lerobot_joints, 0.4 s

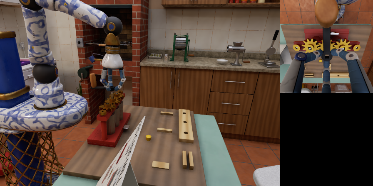R joints 72 16 74 111 -16 69 -52, 418 -49 233, -6 0 -100, 49 87 -3, 23, tips 0 -19 146, 18 11 146, -16 9 145. Torso joints 526. Base. Camera 688 -783 496, -18 92 -35, 98 20 1
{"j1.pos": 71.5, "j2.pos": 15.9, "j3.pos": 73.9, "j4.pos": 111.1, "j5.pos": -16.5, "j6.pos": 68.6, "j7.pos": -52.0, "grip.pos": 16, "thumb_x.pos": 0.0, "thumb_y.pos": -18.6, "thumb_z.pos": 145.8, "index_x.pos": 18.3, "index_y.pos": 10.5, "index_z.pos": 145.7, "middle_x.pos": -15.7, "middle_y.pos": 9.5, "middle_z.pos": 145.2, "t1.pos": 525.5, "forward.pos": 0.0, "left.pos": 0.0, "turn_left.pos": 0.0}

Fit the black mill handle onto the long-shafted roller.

{"j1.pos": 70.6, "j2.pos": 16.4, "j3.pos": 73.3, "j4.pos": 111.3, "j5.pos": -17.0, "j6.pos": 68.5, "j7.pos": -51.4, "grip.pos": 5, "thumb_x.pos": 0.0, "thumb_y.pos": 2.2, "thumb_z.pos": 134.6, "index_x.pos": -6.8, "index_y.pos": -3.8, "index_z.pos": 129.4, "middle_x.pos": 7.8, "middle_y.pos": -4.5, "middle_z.pos": 129.8, "t1.pos": 525.6, "forward.pos": 0.1, "left.pos": -0.2, "turn_left.pos": 0.0}
